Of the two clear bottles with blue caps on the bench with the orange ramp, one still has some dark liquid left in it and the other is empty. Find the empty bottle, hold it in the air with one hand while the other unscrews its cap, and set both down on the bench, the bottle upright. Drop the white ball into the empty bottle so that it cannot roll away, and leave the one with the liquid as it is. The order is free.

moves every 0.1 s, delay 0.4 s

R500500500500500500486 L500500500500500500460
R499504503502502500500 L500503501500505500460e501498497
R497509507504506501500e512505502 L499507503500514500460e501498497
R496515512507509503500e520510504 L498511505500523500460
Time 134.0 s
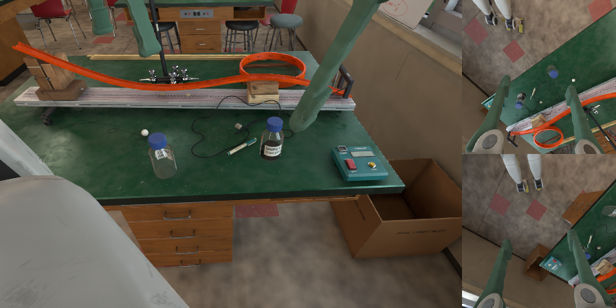C544 R533532287500600500426500567124e574457226 L461533354500600500426500568124e401457310

R496520516510512504500 L498515507500530500467
R494526520512515505500 L498519509500538500500
R492529525514518507500 L497522511500545500500
R490531526515519510500 L496524512500548500500
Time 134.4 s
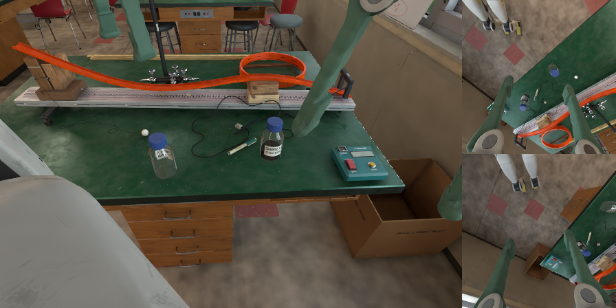C544 R532536290499600506432495573110e579460227 L460536356500600500441500581099e401457310

R490532525515519511500 L496524512500549499500
R491531525514518511500 L496524511501549499500
R491530525514517512500 L496523510501548500500
R491530524513517513500 L496523510501547500500
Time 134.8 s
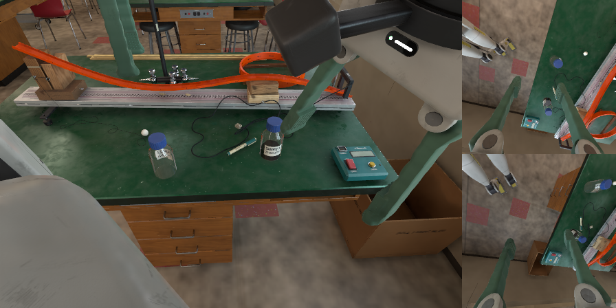C544 R528549300493596527455473585110e591470233 L459546360500600499503501600080e400459314

R492530524513516514500 L497523511501546500500
R492531524513515514500 L497523511500546500500
R492531524512515515500 L496523511500547500500
R492530524512514516500 L496523511501547500500e504502507
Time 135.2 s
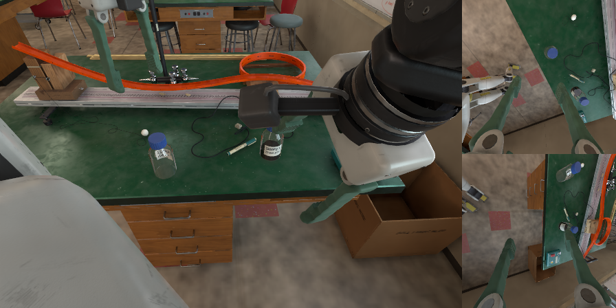C544 R524562311487587548486450586110e598483240 L457556365500600499570500571080e400462318

R492530524512513516500 L497522510501547499500e505502507
R492530523512513517500 L497522510500546500500
R492530523512512518500e511556512 L496523510500546500500
R492530524512511519500e514565506 L496523511501547499500
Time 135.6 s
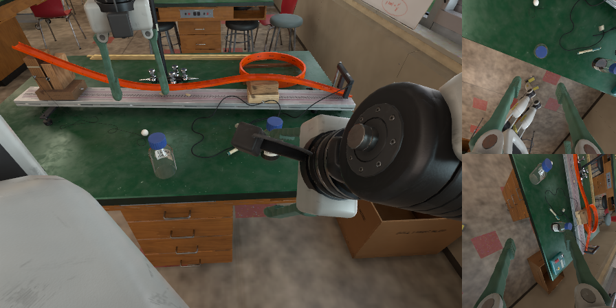C544 R521576322482572567518436575110e602499248 L456567370500600499600500508080e402463322

R494527521511509517500e515563500 L497520510501542499500
R496522516508506514500e515556494 L498516507500533500500
R496518513507505512500e513555491 L498513505500527500500
R496516513507504511500e506551491 L498512505501526500500
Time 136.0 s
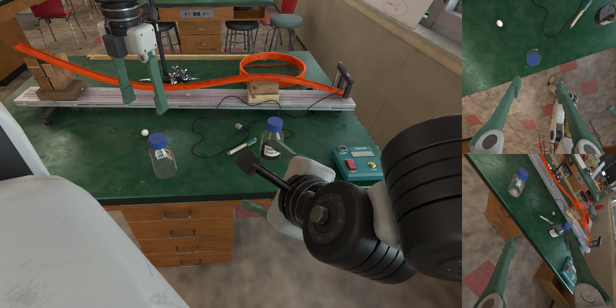C544 R517589332478554581549434557110e605523253 L454577374500600500580500440080e405465327

R496517513507504511500e503545492 L498513506501526500500
R496517513507503511500e498539493 L498513506500526500500
R496517513507503512500e493537495 L498513506500526500500
R497516514507503512500e489538496 L498512507500526500500
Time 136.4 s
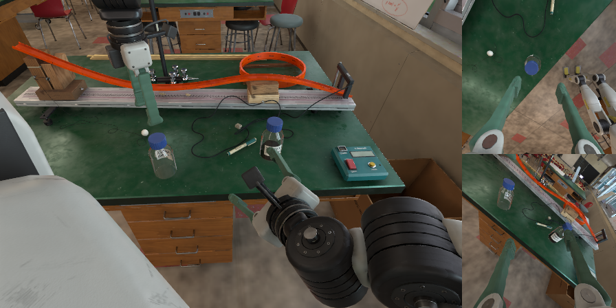C544 R514597339477541588566440545110e609547251 L453584377500600500544500410080e408466330

R496518515508503513500e485539497 L498514506500528500500e497511510
R495519516509503515500e480543495 L498515507500532499500e486521515
R494518515508502513500e479542493 L497516507500530499500e485523515
R495515512507501510500e482532494 L497513506500524500500e493514510
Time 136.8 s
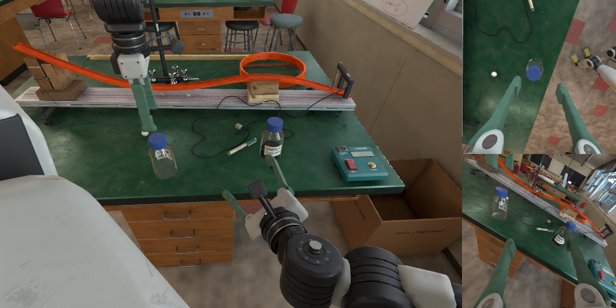C544 R513605345476529593579450536110e607564248 L453589380499600500505500400080e411467333

R498509506504501507500 L499507504501514500500
R500504501 L500502500501505500500
hold
hold
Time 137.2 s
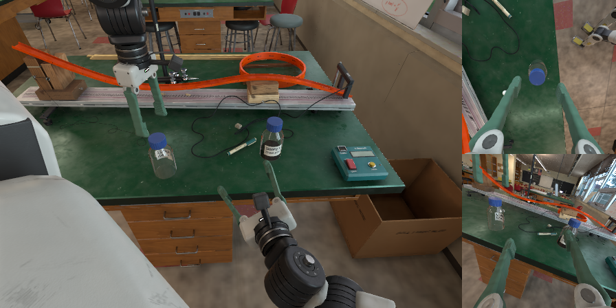C544 R511612351475514596588463529110e599580246 L452596383500600500463500407080e407475339

L500500501
hold
hold
R501500501 L501500500
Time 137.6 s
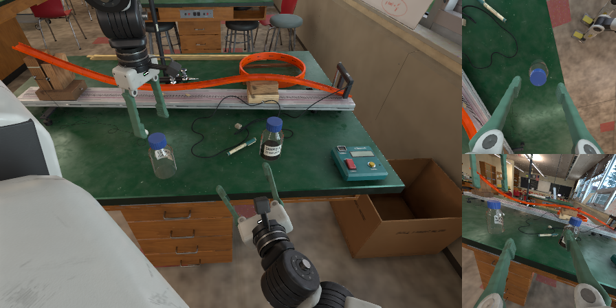C544 R511613351475512596589465528110e597582246 L451596383500600501458501409080e406476339

R500500501
L500500501
hold
hold
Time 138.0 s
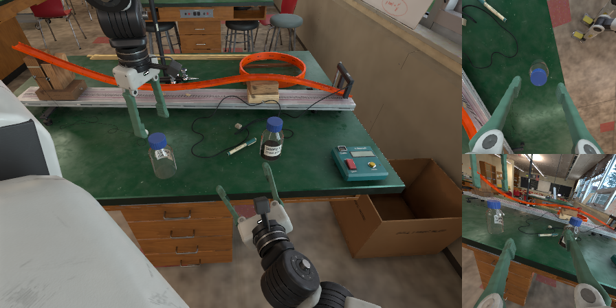C544 R511613352475512596589465528110e597582246 L452596383500600500458501409080e406476339

L500511500499500501490
L500522500
L500528500
L499528501
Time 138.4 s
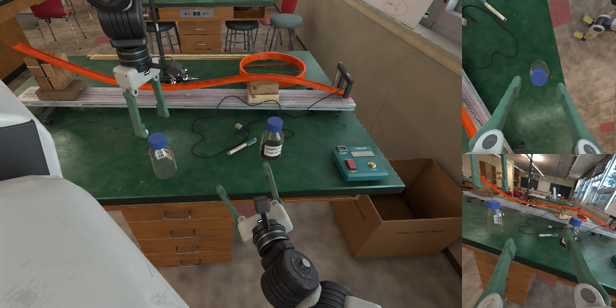C544 R511613352475512596589465528110e597582246 L452596383500600500459501409080e406476339

L499523500
L500515500
L501507500
hold
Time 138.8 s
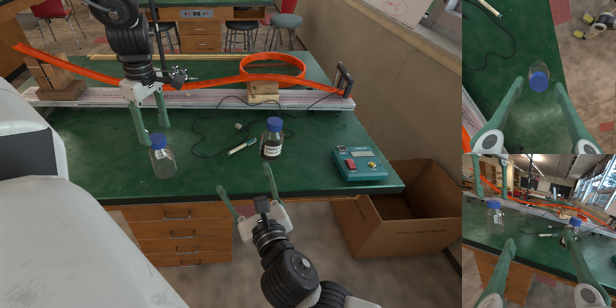C544 R511613352475512596589465528110e597582246 L452608383499600499459499409070e408481345

hold
L500501500500501500460
L500501500500501500460
L500500500500500500460
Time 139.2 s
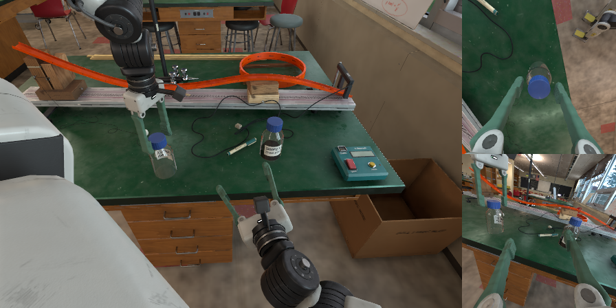C544 R511613352475512596589465528110e597582246 L452612384499600500459499409070e409484347

L500499500500500500460
L500500500500500500460
L500500500500500500490
L500500500500500500490
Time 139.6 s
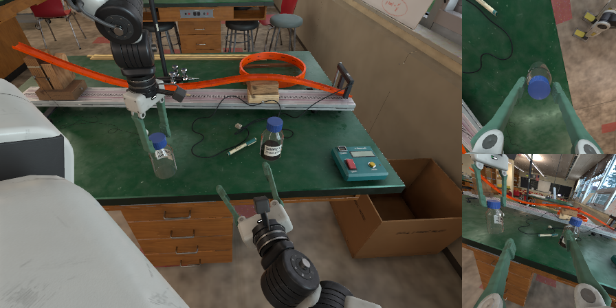C544 R511613352475512596589465528110e597582246 L452612384499600500458499409046e409484347

L500500500500500500490
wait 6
L499500499
hold
hold
hold
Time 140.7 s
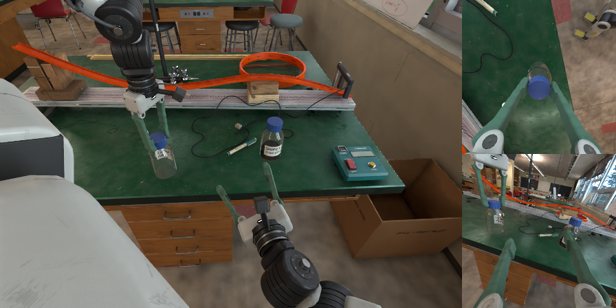C544 R511613352475512596589465528110e597582246 L452612384499600500458499409045e409484347

L500492500
L500484500
L500478500
L500477499
L500479499
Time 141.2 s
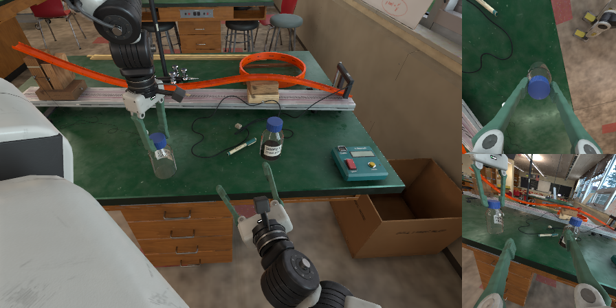C544 R511613352475512596589465528110e597582246 L451612383499600500458499409045e408483346

L500483500
L500491500
hold
hold
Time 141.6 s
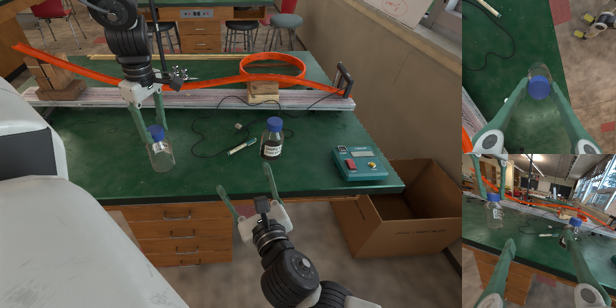C544 R511613352475512596589465528110e597582246 L451602383500600500458500409045e407478342

L500499500
hold
L505499499
L511500498
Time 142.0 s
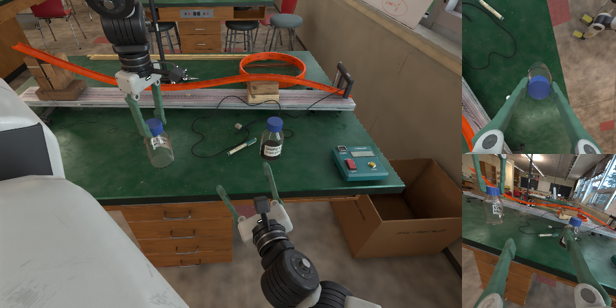C544 R511613352475512596589465528110e597582246 L451599383499600500458499409045e407477341

L516500497501502499500
L520500496503505498500
L524500495505509496500
L528499494507513495500
L530499494507514495500
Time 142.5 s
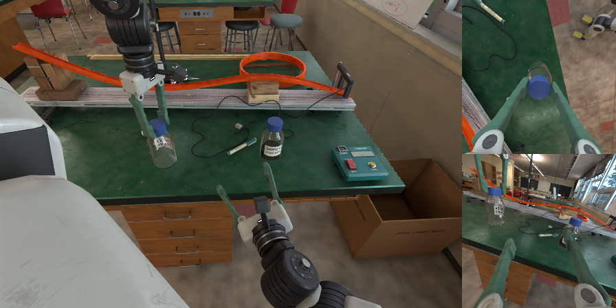C544 R511613352475512596589465528110e597582246 L456600382500600500457500410045e409477342

L532500494507514495500
L532501495508515494500
L531500494508515494500
L531500494507515494500
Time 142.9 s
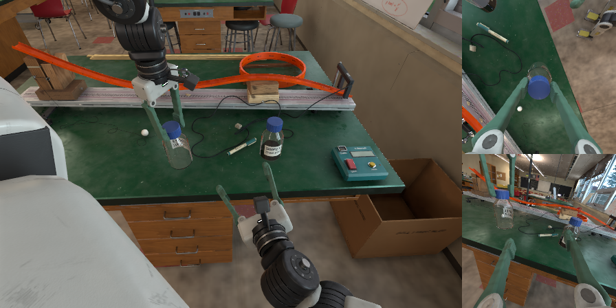C544 R511613352475512596589465528110e597582246 L468600380507599509442511419045e411476342

L531500494507515495500
L529500494507513495500
L528499495507512495500
L524500495505509496500e503508508
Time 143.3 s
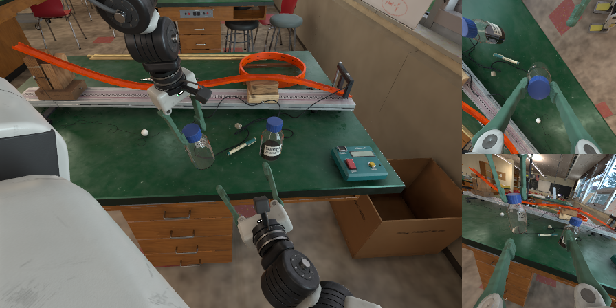C544 R511613352475512596589465528110e597582246 L482600378518597518427526437045e413477344

R499500501500500500490 L519500496503506498500e502511509
R497501509 L515500497e504508507
R495503519 L511499497e508502504
R493503528 L506499499500500499500e505498501
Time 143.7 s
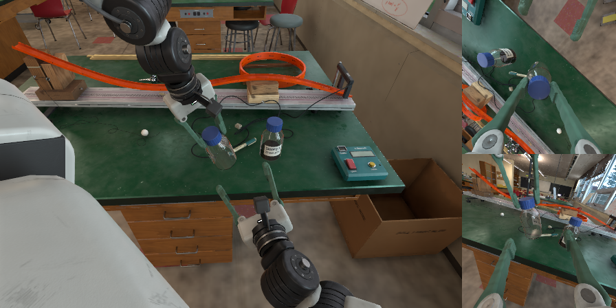C544 R511613352475512596589465528110e597582246 L494601375528593523419536454045e416479347

R491504534 L502499500e501500500
R489505537500500500500
R489505537
R491504533500500500500
